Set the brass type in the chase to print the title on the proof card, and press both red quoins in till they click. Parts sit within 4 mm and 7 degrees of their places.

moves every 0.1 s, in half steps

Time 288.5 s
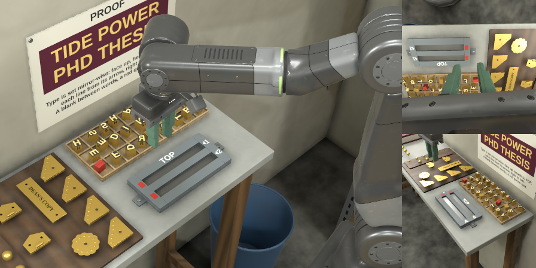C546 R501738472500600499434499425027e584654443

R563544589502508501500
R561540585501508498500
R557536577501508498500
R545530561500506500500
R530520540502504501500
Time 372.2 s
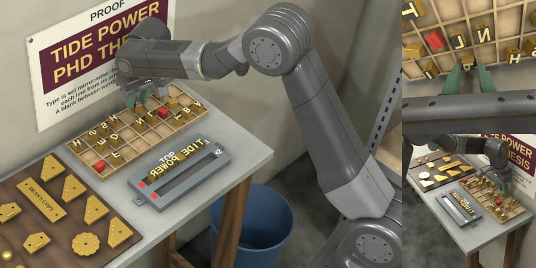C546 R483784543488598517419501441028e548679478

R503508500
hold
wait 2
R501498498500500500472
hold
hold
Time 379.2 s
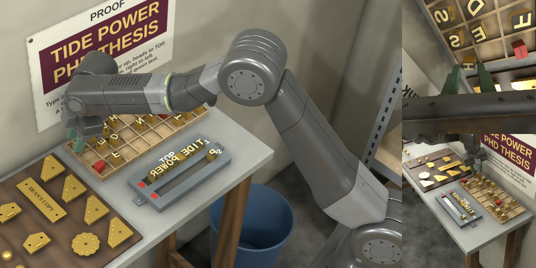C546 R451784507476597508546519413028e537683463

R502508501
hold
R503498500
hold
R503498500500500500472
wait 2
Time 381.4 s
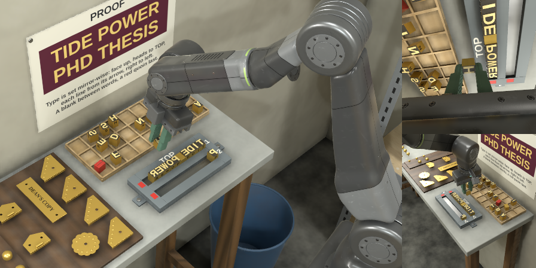C546 R501776503482598494563507423020e567662461

R612498491493488492500
R603502492495490494500
R590508492495490494500
R568510496496492495500
R544508498498494496500
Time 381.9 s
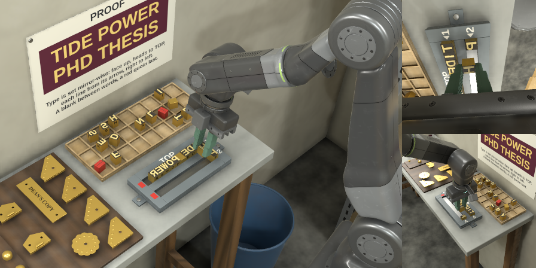C546 R524778501487598488570500428020e579657460

R521504498
hold
hold
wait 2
R501514498
R501526498
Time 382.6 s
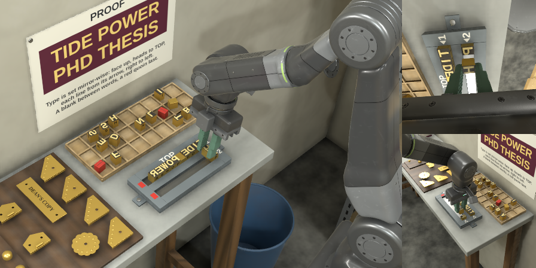C546 R525779501488599488570500429020e579657460

R501528498
R503522500
R506516502
R506508505
hold
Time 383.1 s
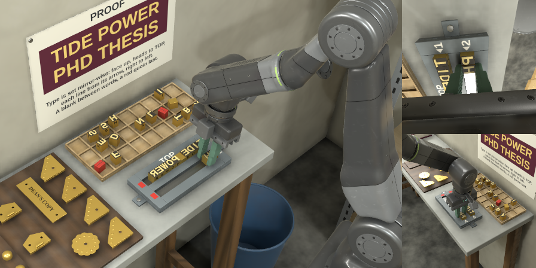C546 R526785502488599488570500429020e575659463

hold
hold
R503500500500500500510
R503500500500500500507
hold
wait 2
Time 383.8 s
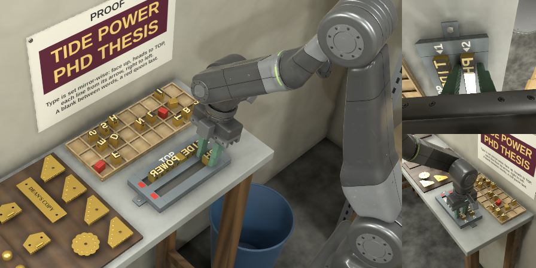C546 R526785502488598488570500429027e575659463

hold
R501490498
R501474498
R492468501502498501500
R479474504503496500500
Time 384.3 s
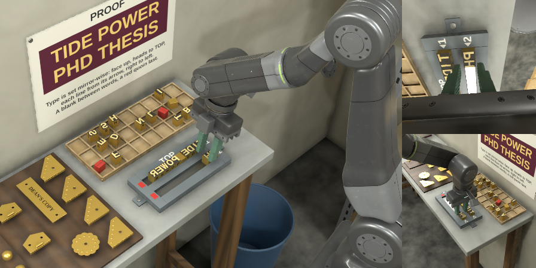C546 R525781502488599488571500429027e578658461

R456484509502490497500
R430488517504482495500
R406490522506478495500
R392496524509474494500
R385500527509472494500
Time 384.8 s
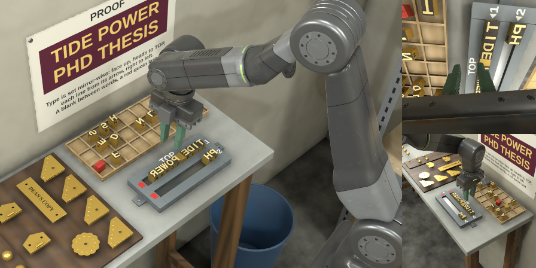C546 R502778508495600492583500444027e565663464

R384500528509472494500
R390502528511474496500
R399506525510476497500
R420508520507480498500
R445506514506486499500
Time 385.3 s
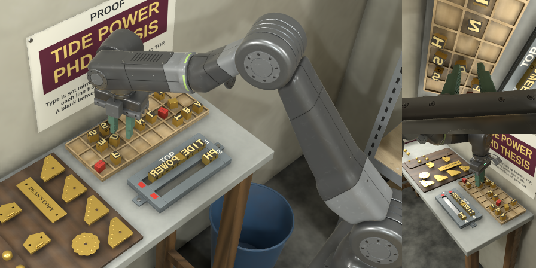C546 R476780514501600499593499463027e545678468

R470502507
R490498503502498501500
hold
R503498500
hold
R501506498
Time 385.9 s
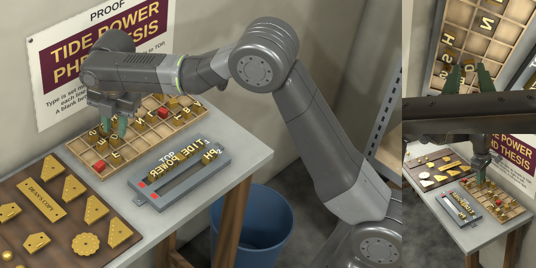C546 R473780515500600500594500465027e542680468

R504518498499502502500
R504524498
R503520500
R503512500
hold
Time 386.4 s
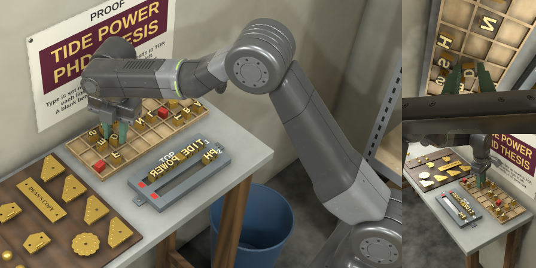C546 R473785515500600500593500464027e541681469

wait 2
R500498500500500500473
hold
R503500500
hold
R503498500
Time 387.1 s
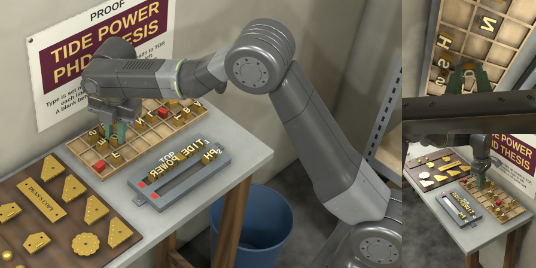C546 R473785515500600500593500464020e540681469

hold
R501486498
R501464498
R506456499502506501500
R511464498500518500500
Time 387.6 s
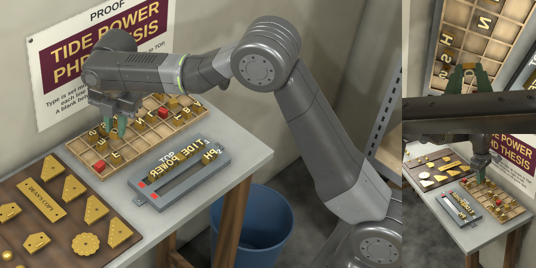C546 R474779515500600500592500461021e543679468

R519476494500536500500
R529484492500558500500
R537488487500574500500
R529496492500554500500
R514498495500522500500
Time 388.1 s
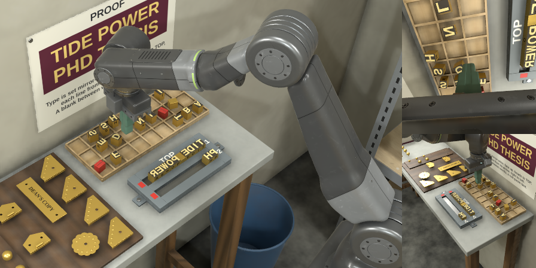C546 R480776513500600500565500424000e548674466

R503500500
hold
R501500498500498500528
R497502500500488500500
R489506504500472500500
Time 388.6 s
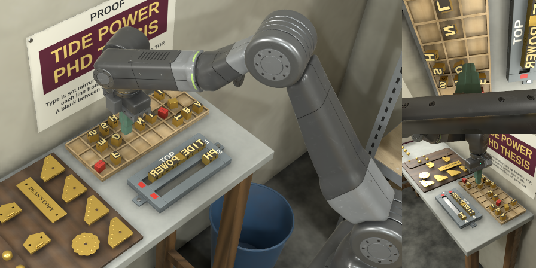C546 R479777513500600500569500428000e548674466

R481512508500454500500
R477516510500444500500
R480514507500452500500
R486510505500466500500
R493502502500482500500
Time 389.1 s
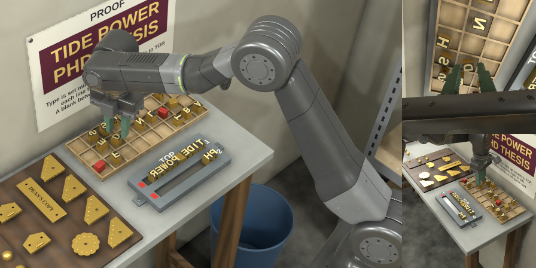C546 R474780515500600500591500460028e543679468

hold
hold
R503502500
R503512500
R503522500500498500500
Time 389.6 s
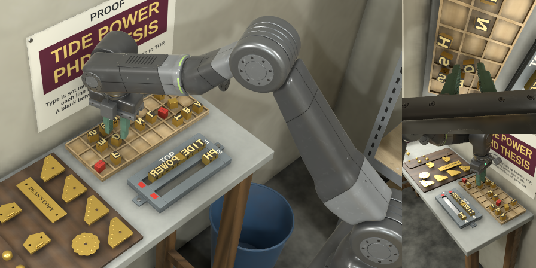C546 R474782515500600500592500460028e542680469

R503522500
R503516500
R503508500
hold
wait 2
R502498501502500501472
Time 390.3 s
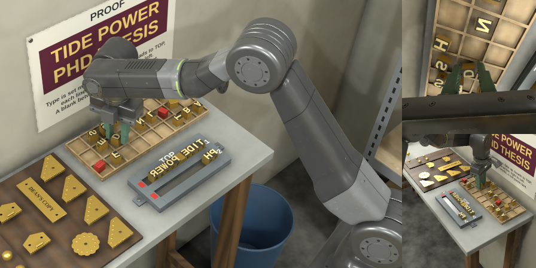C546 R474785515500600500592500461028e541681469

hold
R501498498
hold
hold
hold
R503486500
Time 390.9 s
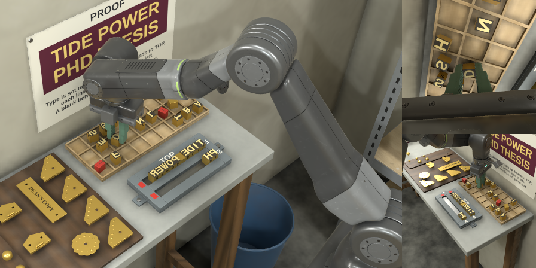C546 R474785515500600500592500461020e541681469

R503466500
R506456499499506502500
R510464497500518500500
R519476494498536499500
R527484490500556500500
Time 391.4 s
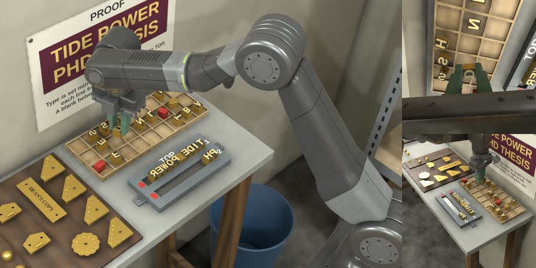C546 R476777514500600500586500449020e545677468

R538488489500574500500
R544494485500586500500
R545498486500592500500
R545498486500592500500
R546498485500594500500
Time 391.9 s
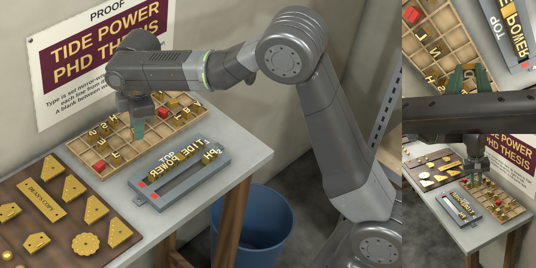C546 R487776511500600500526500403020e553671465

R546498485500594500500
R546498485500594500500
R546498485498594499500
R546498485498594499500
R546498485500592500500
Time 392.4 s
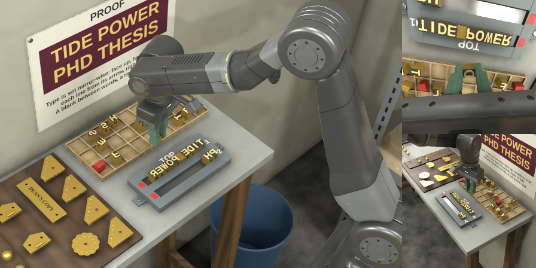C546 R499776507500600500442500418020e561665462

R546498485500592500500
R546498485500594500500
R545498486500594500500
R546498485500594500500
R546498485500594500500
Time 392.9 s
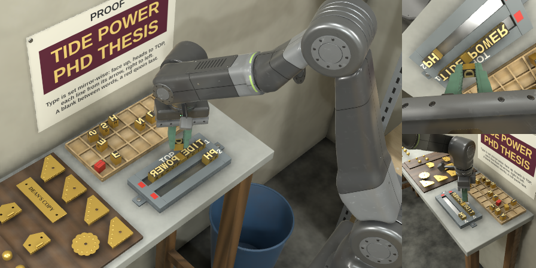C546 R511776503500600500400500490020e569660459

R546498485500594500500
R544502485500590500500
R541506485500582500500
R533508489500566500500
R523508492500546500500
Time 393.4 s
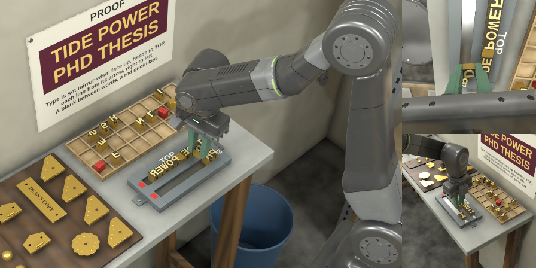C546 R521777500500600500422500562020e576657456

R514506495500526500500
R507502498500510500500
hold
R500498500500500500500
hold
R500506500
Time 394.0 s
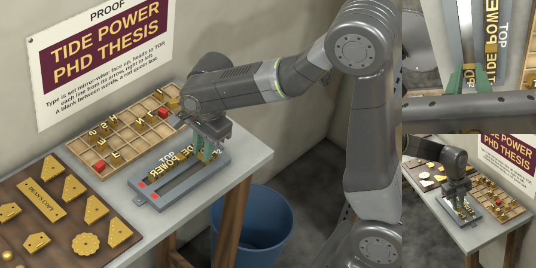C546 R523778499500600500430500571020e576657456

R500520500
R500528500
R501528498
R504520501
R508512503
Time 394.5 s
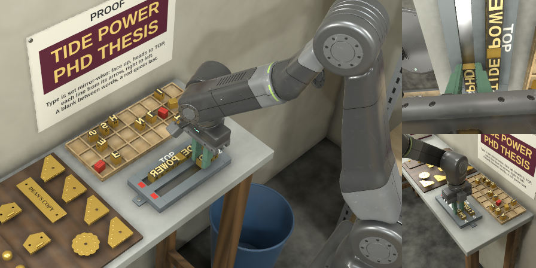C546 R523785499500600500430500571020e572659458

R506504505
hold
hold
R503498500500500500500
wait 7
R503498500500500500510
R503498500500500500508
hold
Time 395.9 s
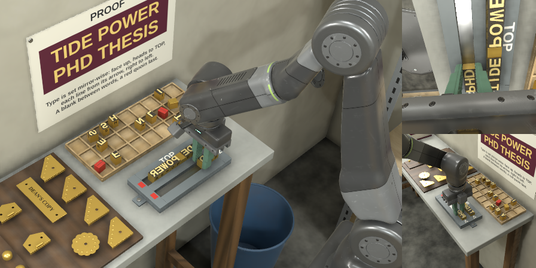C546 R523785499499600499430500571020e572659458

hold
hold
hold
R500496500
R502482501501500498500
R502470504
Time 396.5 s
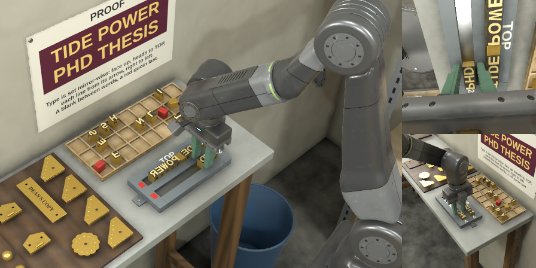C546 R523783500500600500430500571028e573659458

R498472513500490500500
R490482530500478500500
R481488556500460500500
R473488577500444500500
R466492592500434500500
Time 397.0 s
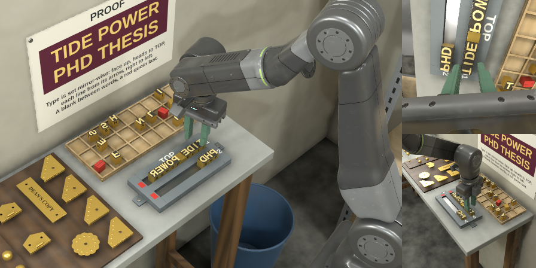C546 R518778513500600500410500543028e571660463

R463498600500428500500
R462500604500424500500
R464500603502424501500
R468504593502430501500
R472508581502438501500
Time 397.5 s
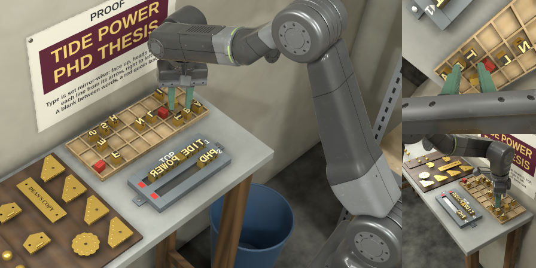C546 R509779540500600500402500479028e560671478

R479508559502456501500
R487504535500472500500
R494500515500486500500
hold
R501498498502500501500
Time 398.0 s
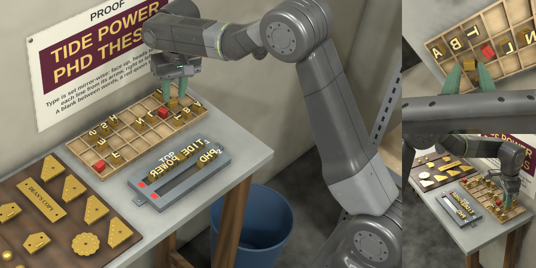C546 R506780547500600500408500461028e556676484

R502498497
hold
R501502498
R501512498
R501522498
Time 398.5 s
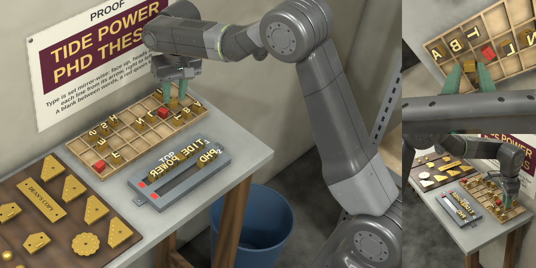C546 R506782547500600500408500461028e556676484

R501522498
R501516498
R501508498
hold
hold
R501498498500500500472
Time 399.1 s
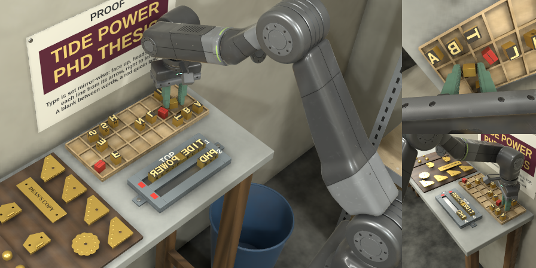C546 R506785547500600500408500461028e555677485

hold
hold
hold
hold
R501484498
R501464498
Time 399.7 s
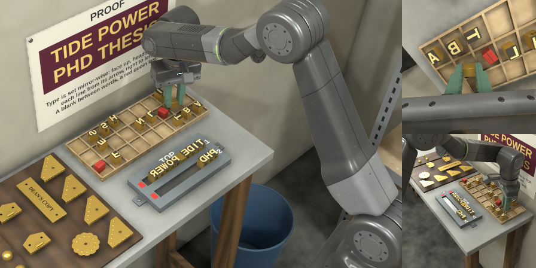C546 R506784547500600500408500461020e555677485

R504456491500506500500
R508466476500516500500
R513478452500532500500
R521484428500548500500
R526488408500562500500
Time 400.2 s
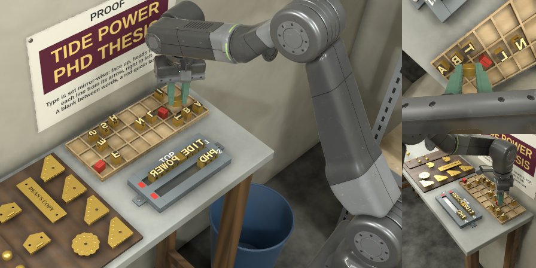C546 R508777538500600500401500483020e561670477

R530494393500570500500
R532498387500574500500
R532498387500576500500
R530500393498572499500
R528506402498566499500
